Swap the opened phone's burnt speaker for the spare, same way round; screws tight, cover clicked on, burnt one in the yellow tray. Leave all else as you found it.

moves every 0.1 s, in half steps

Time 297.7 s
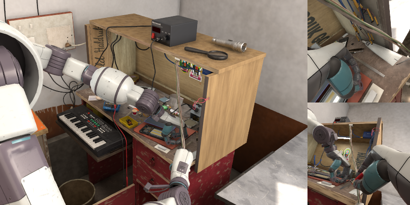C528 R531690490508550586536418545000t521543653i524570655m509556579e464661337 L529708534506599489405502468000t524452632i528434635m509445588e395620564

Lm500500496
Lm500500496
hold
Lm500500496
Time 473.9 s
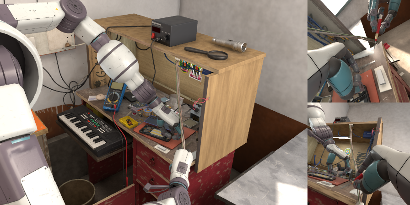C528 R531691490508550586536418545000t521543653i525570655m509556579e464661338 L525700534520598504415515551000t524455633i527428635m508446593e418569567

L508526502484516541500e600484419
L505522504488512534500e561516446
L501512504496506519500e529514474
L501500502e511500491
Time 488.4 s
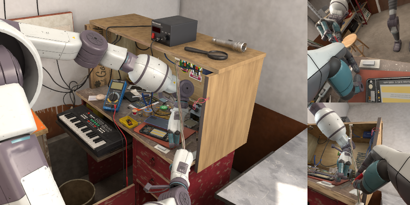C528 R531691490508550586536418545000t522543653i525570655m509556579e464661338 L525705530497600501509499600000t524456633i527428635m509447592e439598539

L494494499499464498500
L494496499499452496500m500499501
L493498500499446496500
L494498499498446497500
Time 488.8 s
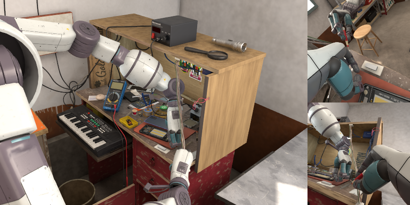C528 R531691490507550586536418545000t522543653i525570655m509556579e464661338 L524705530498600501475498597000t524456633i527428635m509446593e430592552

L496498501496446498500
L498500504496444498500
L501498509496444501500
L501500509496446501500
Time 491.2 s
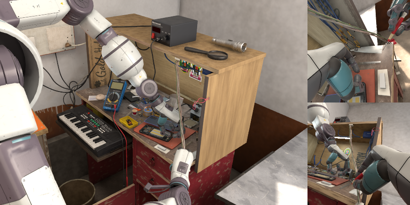C528 R531691490508550586536418545000t522543653i525570655m509556579e464661338 L525698538508600499403508524000t524456633i527428635m509446593e422563563

L487458542529496460500e452480536
L493470533529494457500e443514541
L504472524529492457500e440544539
L514474510530494454500e439570535
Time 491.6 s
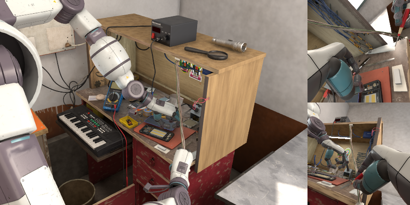C528 R531691490508550586536418545000t522543653i525570655m509556579e464661338 L525691545537591519408532524000t524456633i527428635m509446593e412563570

L519476507530494454500e439594530
L521482503530494454500e441616524
L528480506531494456500e445624512
L541478512528494458500e466614496
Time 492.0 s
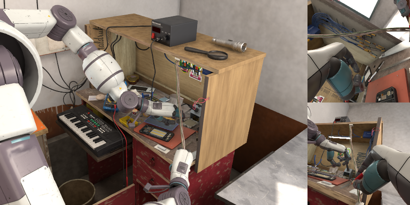C528 R531691490508550586536418545000t522543653i525570655m509556579e464661337 L531685546560571538420552529000t524456633i527428635m509445593e401582575

L557478518524494463500
L569486517521496467500
L573496510519496471500e544558457
L574512500515498479500e556554450
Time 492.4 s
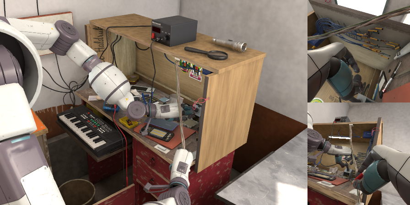C528 R531691490508550586536418545000t522543653i525570655m509556579e464661338 L546682550571551548431564534000t524456633i527428635m509445593e404597570

L568522491510498486500e556548447
L544520491505498492500e538534463
hold
L501502502502500499500
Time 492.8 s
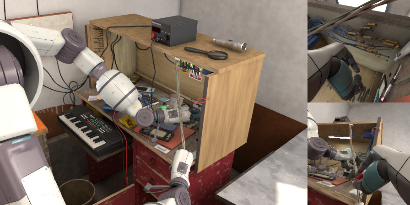C528 R531691490508550586536418545000t522543653i525570655m509556579e464661338 L553684549573546551434566536000t524456633i527428635m509445593e412603563

hold
hold
hold
hold
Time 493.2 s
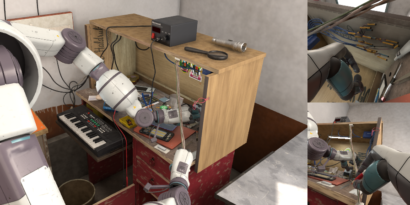C528 R531691490508550586536418545000t522543653i525570655m509556579e464661338 L553684549573545551434566537000t524456633i527428635m509445593e412603562

hold
L500502500
hold
hold
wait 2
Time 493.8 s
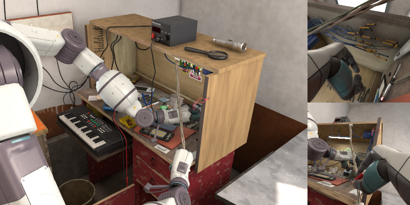C528 R531691490508550586536418545000t522543653i525570655m509556579e464661338 L553685549573545551434566537000t524456633i527428635m509445593e412603562

Le481524500
Le462548501
L498502501e452562500
Le455564496
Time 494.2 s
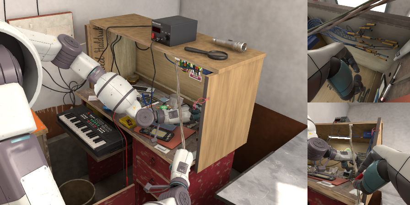C528 R531691490508550586536418545000t522543653i525570655m509556579e464661338 L553685548573546551434566536000t524456633i527428635m509445593e406611562

Le457564492
Le459562488
Le460562483
Le463562479
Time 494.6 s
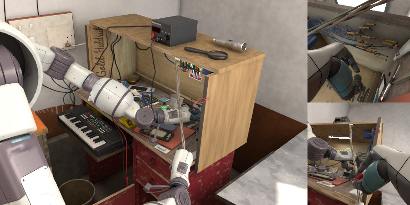C528 R531691490507550586536418545000t522543653i525570655m509556579e464661338 L553685548573546551434565536000t524456633i527428635m509445593e398623560

Le465562475
Le467562471
Le468560466
Le472560464
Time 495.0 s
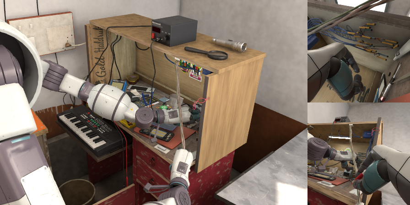C528 R531691490508550586536418545000t522543653i525570655m509556579e464661338 L553684549573546551434565536000t524456633i527428635m509445593e391636555

Le474560460
Le478558455
Le480554451
Le482554447
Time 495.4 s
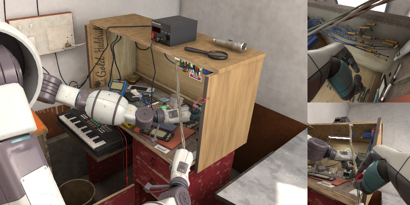C528 R531690490508550586536418545000t522543653i525570655m509556579e464661338 L554684549573546551434566536000t524456633i527428635m509445593e386647546

L499504498e485554443
Le488552441
Le491548439
Le495546437
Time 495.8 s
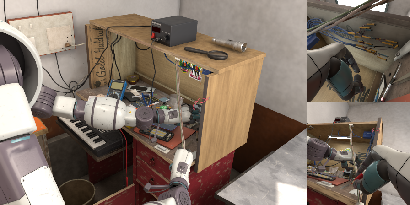C528 R531691490508550586536418545000t522543653i525570655m509556579e464661338 L553685549573546551434566537000t524456633i527428635m509445593e384658534

Le499536443
hold
hold
hold
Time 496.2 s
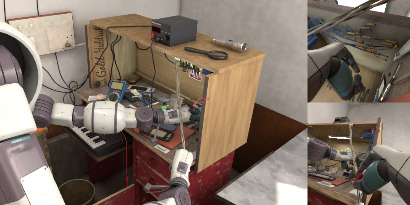C528 R531691490508550586536418545000t522543653i525570655m509556579e464661338 L553685549573545551434566537000t524456633i527428635m509445593e384662527

hold
hold
L483502496497498502500t500499500e483506499
L468502495493498504500e467500519
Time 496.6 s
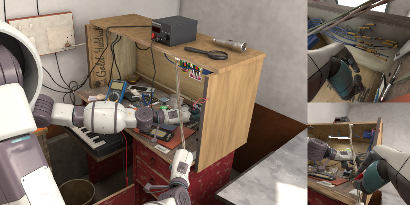C528 R531691490508550586536418545000t522543653i525570655m509556579e464661338 L553685549573546551434566536000t524456633i527428635m509445593e383663527

L457504492492496505500e458488542
L455502493491496508500e460476557
L447510489485494514500e459462572
L442514485479490519500e462450582
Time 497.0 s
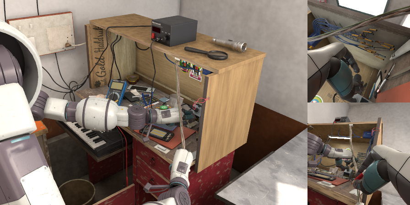C528 R531691490508550586536418545000t522543653i525570655m509556579e464661338 L543686547568554549429564529000t524455633i527428635m509445593e374659537

L441518483470486527500e476438585
L445520481464482533500e491436575
L454518477462482537500
L463518472460482538500
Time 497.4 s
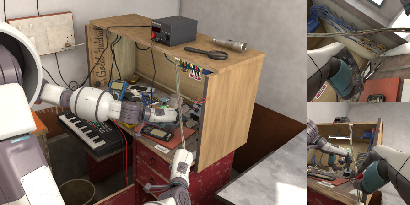C528 R531691490508550586536418545000t522543653i525570655m509556579e464661338 L531691543549576541415552506000t524455633i527428635m509445593e371647552

L472516468459482536500
L477512468461480535500
L478512466462480537500e540472514
L483512470461480535500e541476509
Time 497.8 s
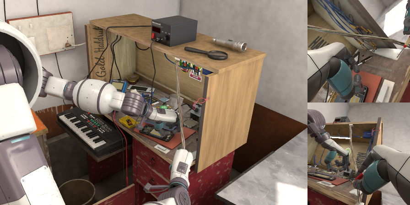C528 R531691490508550586536418545000t522543653i525570655m509556579e464661338 L524695535524594523405528483000t524455633i527428635m509445593e376641556

L488514477465474527500e536494493
L495514484471466519500e530514476
L497510492479456509500e525526465
L499508496485450503500e522534457
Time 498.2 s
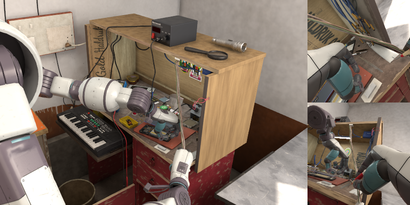C528 R531691490508550586536418545000t522543653i525570655m509556579e464661338 L521698531507600505410509458000t524455633i527428635m509445593e382643552

L500510500490446499500e522536453
L501512502490446499500e525536450
L501512502490444499500e528532451
L502512503492446498500e532528450
